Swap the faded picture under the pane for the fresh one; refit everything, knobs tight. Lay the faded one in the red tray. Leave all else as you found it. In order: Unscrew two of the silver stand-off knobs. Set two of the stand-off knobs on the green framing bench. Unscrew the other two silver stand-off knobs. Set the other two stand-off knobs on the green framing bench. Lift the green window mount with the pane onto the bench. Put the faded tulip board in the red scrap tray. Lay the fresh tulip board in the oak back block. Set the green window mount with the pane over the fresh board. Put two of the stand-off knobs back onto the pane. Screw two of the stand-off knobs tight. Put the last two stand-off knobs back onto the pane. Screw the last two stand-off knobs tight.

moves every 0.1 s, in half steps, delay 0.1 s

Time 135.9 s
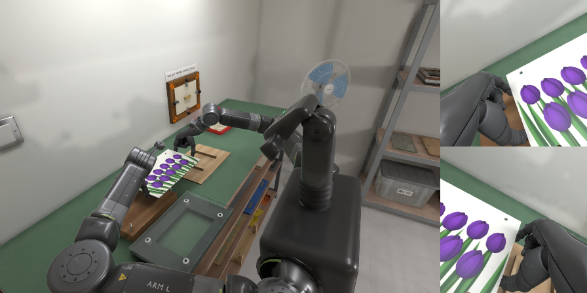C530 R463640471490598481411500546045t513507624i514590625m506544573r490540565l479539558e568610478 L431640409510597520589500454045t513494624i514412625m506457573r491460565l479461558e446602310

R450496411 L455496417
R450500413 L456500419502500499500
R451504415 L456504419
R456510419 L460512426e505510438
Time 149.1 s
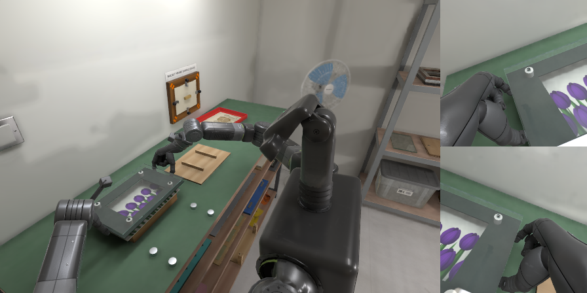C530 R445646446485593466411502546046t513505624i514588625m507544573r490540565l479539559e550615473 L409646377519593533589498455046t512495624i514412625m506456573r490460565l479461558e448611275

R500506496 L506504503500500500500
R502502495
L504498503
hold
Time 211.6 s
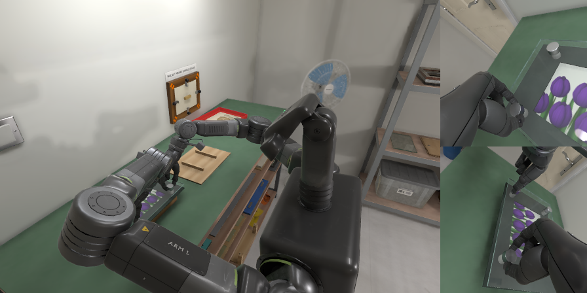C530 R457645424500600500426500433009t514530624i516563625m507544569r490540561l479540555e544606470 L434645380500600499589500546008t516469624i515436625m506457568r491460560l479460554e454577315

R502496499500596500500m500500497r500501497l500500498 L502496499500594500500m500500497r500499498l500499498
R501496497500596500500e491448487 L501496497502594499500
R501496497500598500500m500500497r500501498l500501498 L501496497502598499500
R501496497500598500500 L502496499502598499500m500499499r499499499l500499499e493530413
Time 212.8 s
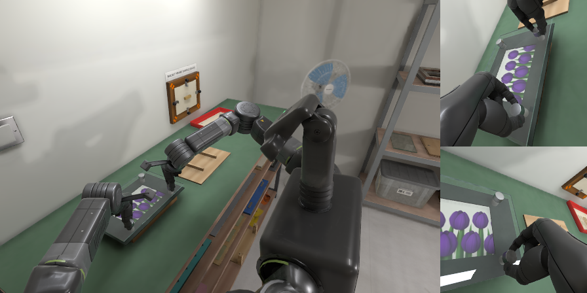C530 R457645425499600500461500592010t513529624i516562625m507545562r490542556l478542551e526588454 L433645380500600500514500401009t516470624i515437625m507455562r490457556l478458551e449593280

R502496499499590498500e454468427 L503496501500592500500
R502496499500580500500t504512497i501490497e462482439 L504496500500582500500t500488497i502511497
R500494500500554500500t501504499i500496499 L504494500500554500500t500496499i501504499
R500496500500530500500t500499500i500501500e486494474 L504496500500528500500t500501500i500499500
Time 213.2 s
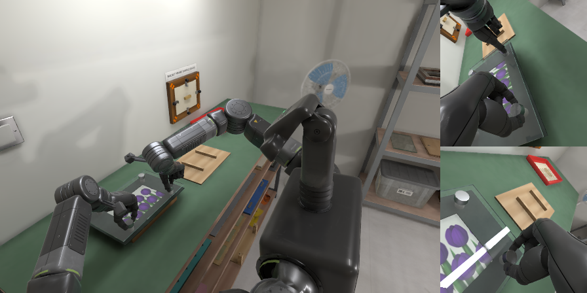C530 R457645424500600500520500598010t514529624i516562625m507545562r490543556l478542550e517581441 L433645380500600501455500410009t516470624i516437626m507455562r490457556l478458551e445607288

Rt500499500 L504496500498510501500t500501500
R502496499497498499500t501498500i500501500 L504496500498498501500t500502500i500499500
R504496498497470499500t501498500i500502500e514484508 L503498501498470501500t500502500i500498500
R504498498499440498500t501496500i500505500m500500502r500499502l500499501 L503498501500440500500t500505500i500495500m500501502r500501501l500501501
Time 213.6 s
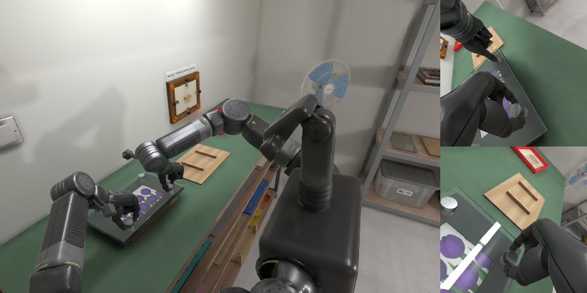C530 R456644424500600501532500595013t513527624i515565626m507545562r490543556l478542550e516580438 L433644380500600500445500416013t516472625i516435626m507455562r490457556l478458551e445607291

R504498500500420500500t501497500i500505500m500499506r500497503l500499503e541474537 L504498500500420500500t499504500m500501506r500501502e511470444
R504498500500410500500m500498507r500500505l501497504 L503496501500412500500r500502506l500502505
R504498503500408500500t501500500m499499507r500499503l501499505 L503498501500408500500m500500506r500501504l500501504
R503498501500410500500t501500500m499500505r500499506l501499503 L504498503500408500500m500500506l501502504e511454483
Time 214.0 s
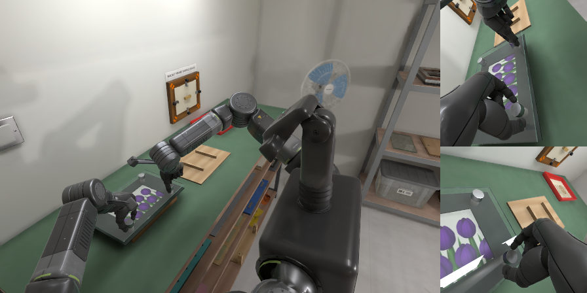C530 R457644424500600500483500599019t514523624i515570626m507543568r490541559l478540553e523576444 L433644380500600500491500400019t516477625i516430626m507456567r490459559l478460553e447602281

R503498501498410501500m500500502r500499505 L503498501500408500500r500500502l501501503
R503498501498410501500m500500502r500500504l500500502 L503496501500408500500e506450519
R503500501500406500500m500501502l500500502 L503498501500406500500m500500501r500500502
R503498501500408500500r500500501 L501496502501406502500r500500502l500500501e501460552
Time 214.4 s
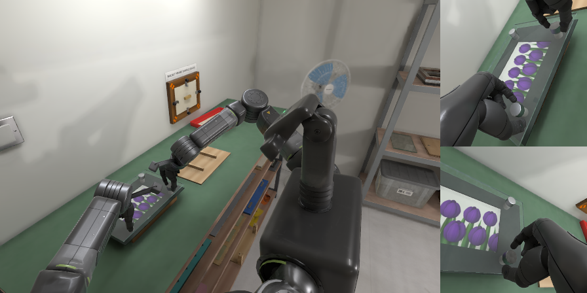C530 R457644424500600500428500570019t515523624i515571626m506543572r490540565l479539557e535577456 L434645380500600499551499414019t515477625i516429626m507456573r490459562l479462558e448593280

R503498501498404501500l501500502 L501498502501404502500r500500502l500500501
R503498501498404501500 L503496501500402500500r500500502
R503498501498406501500 L503498501500404500500r500500502l500499501e503474589
R501496502500408500500 L503498501500406500500m500500501
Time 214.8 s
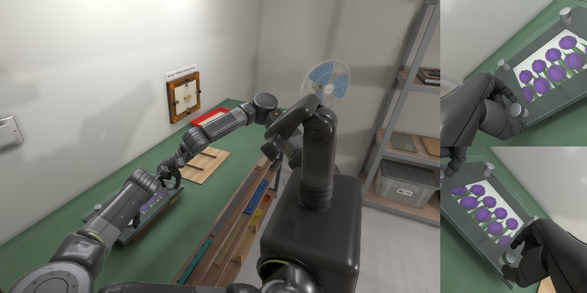C530 R457644424500600500401500512019t515523624i515571626m506544574r490540566l479539559e546584466 L433644380500600500592500462019t515477625i516429626m507456574r490459565l478462559e448587291

R500498500500412500500 L502498499500410500500
R499498498500410500500e487578514 L502498499499408498500e508494587
R501498497500408500500e469600506 L502498499499408498500e517480586
R502500499500408500500t500503500i499495500e455596493 L502498499497410499500t500495500i500505500e530464584
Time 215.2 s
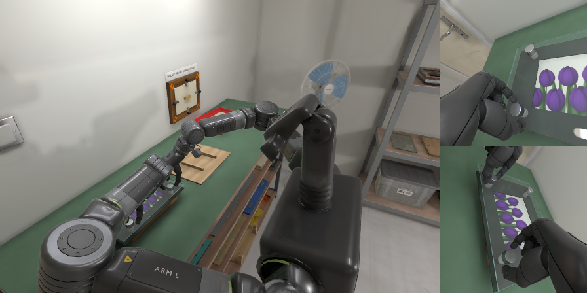C530 R457644424501600500412501453019t515523624i515571626m506544574r490540566l479539560e547595470 L433644380500600500597500524019t515477625i516429626m507456574r490459566l478461560e450584308

R504498498498410501500t500504500 L502498499498414501500t500494500i500507500e534466575
R504498498499424503500t500504500i500494500 L501496497501426502500t500494500i500507500e527480563
R501496497501454502500t500504500i501493500 L503496496501456502500t500495500i500502500
Rt500504500i500498499 L504498495500484500500t500495500
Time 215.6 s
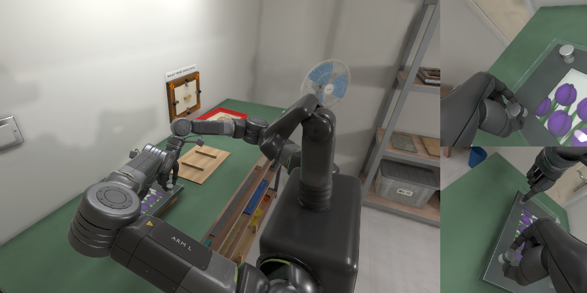C530 R457644425500600499453499412014t515527624i515567626m506544574r490540566l479539560e539608467 L433644381500600500568500573012t515471625i516433626m507456574r490459566l478461560e455578323

Rt500504500i500499499 L504498498t500496499i501508498
R504498498t500502499i501492498 Lt500491497i501515496m500500497r500500498l501500498
R504498498500502500500t501507498i502485497m500500498r500500498l500500498 L502498499t500485495i502520494r500500497
R502498499500522500500t502513496i503480495m500500497r500500497 L502498499500522500500t501485495m500500497l501500497
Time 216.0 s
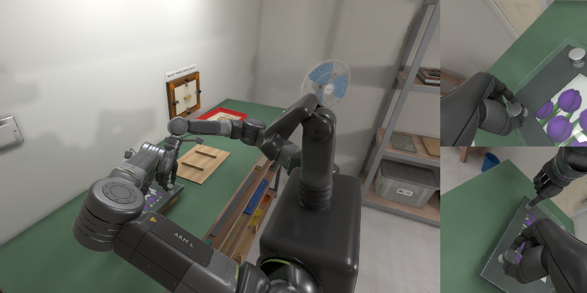C530 R457644424500600500460500408011t515529624i515566626m506544574r490540566l479539560e537608466 L433644380500600500562500578009t516470625i515435626m507456574r490459566l479461559e456578324

R503498501500550500500t502515496i503481494m500500497r500500497l501500497 L502498499500552500500i503518494m500500497r500500497
R504498500500576500500m500500497r500500497e547476524 L504496498502578499500m500500497r500500497l500500498
R504498500502590499500i503483494m500500497r500500497l501501498 L504496498502588499500m500500497r500500497l500500498
R504498500500596500500m500500497r500500497l500500498 L502496499502594499500t500485495m500500497r500500497l500499498e488492424
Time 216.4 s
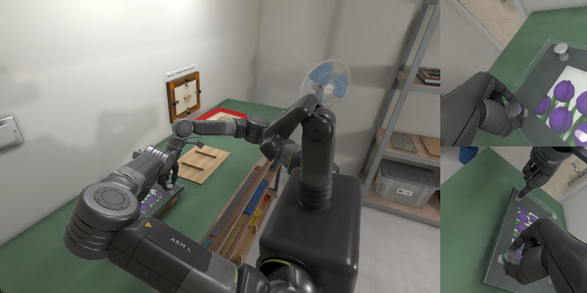C530 R456644424500600500435500424009t513529624i515563626m506544571r490540563l479539556e542607469 L433645380500600499583500556008t516470624i515436626m507456569r490460562l479461556e455577318

R504498500501596502500t504515495m500500497r500500497l500500498 L502496499500594500500
R504498500501596502500e506450494 L503496501500594500500m500500497r500499497l500499498
R504498498500596500500t504514496m500500497r500501497l500501498e490446485 L504496500502594499500
R503498496500600500500 L504496498502598499500m500500497l500499498
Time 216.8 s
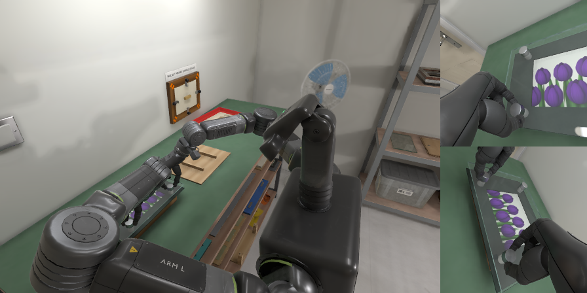C530 R457645425500600500403500477009t514530624i515563626m506544567r490540559l479540554e548598471 L433645380500600499600500496009t515470624i515437626m507456566r490459559l479459553e452576302

R503496496501600502500m500500497l500501498 L504496498502598499500m500499498r499499499e494530417
R503496496501600502500 L502498499500598500500
R501496497501596502500t504515496m500501498r499501499l500501499e436470453 L502496499502596499500
R501498497500594500500 L502496499502592499500r500499499l500500499
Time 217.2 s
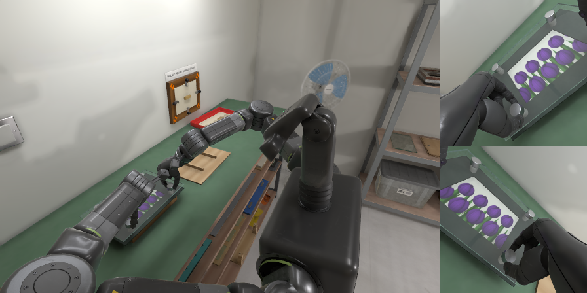C530 R457645425500600500410500543010t514529624i516563626m507544564r490541557l478541552e541590465 L433645380500600499576499435009t515470624i515436626m507455563r490458557l478458552e451582286

R501496497502590499500 L502496499502590499500
R501496497502588499500t505515496i502484495r500502499e434488442 L503496501500588500500e486560487
R501498497501590502500 L503496501501590502500e480584504
R501498497501594502500e443472429 L503496501501592502500e477602524
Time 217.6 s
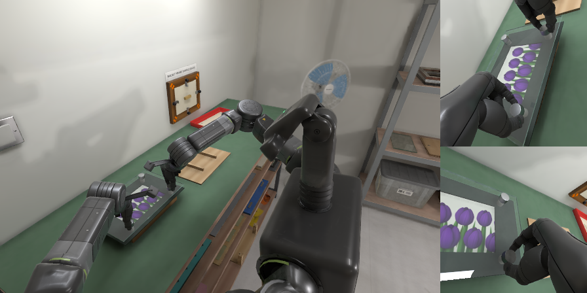C530 R457645425501600500451501587010t514529624i515562625m507545563r490542556l478542551e528587455 L433645380500600500524500403009t514470624i515437626m507455563r490457556l478458551e449591279

R499498498500594500500e446462422 L502496499500594500500e479590545
R499496498502588499500 L502496499500588500500
R500496500501574502500t503510497i501490497e463490445 L503496501500574500500t501491497i501510497
R500498500501548502500t500502500i500498500 L503496501500548500500t500499500i500502500
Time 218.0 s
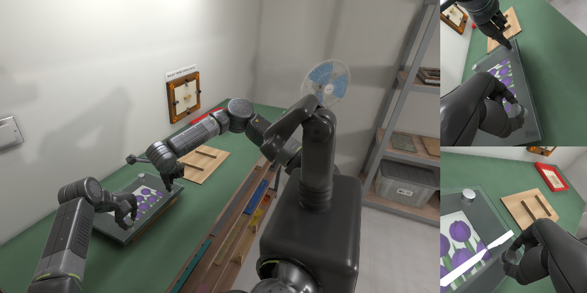C530 R457645424501600500511500599010t514529624i515563626m507545563r490543556l478542551e518582442 L433645380500600500464500407009t515470624i515437626m507455563r490457556l478458551e445608286

R500496500501524502500t500499500i500501500e490490478 L503496501500522500500t500501500i500499500
Rt501499500i500501500 Lt499501500i500499500
R500498500500492500500t501498500i500501499e503486494 L504496498498490501500t499501500i500499500
R503498501500462500500t501497500i500501500e518482513 L504498498498462501500t500502500i500498500
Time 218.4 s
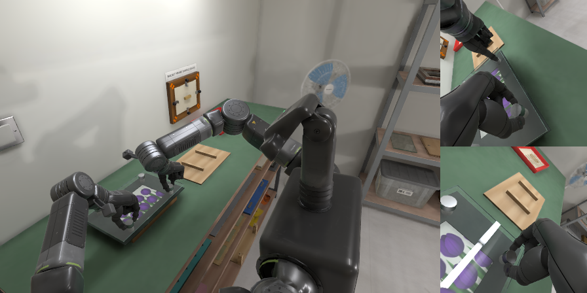C530 R457644424500600500532500595013t513527624i515565626m507545563r490543556l478542551e516580438 L433644380501600501445501417013t515473624i515435626m507455563r490457556l478458551e445609291

R503496501500432500500t501495500i500506499m500499503r500498502l500499501 L502498499499432503500t500505500i500494500m500501503r500501502l500501502
R504496500500414500500t501497500m500499504r500499504l501497503e545480546 L503496501501414502500t500503500i500495499m500502504r500501504l500501503e511468444
R503498501498406501500i500503500m500498508r500497505l501498505 L504496503501406502500m499500506r500503505l501503504
R503498501498404501500m500499507r500499506l500499503 L504496503500404500500m499500506r500501506l501501505
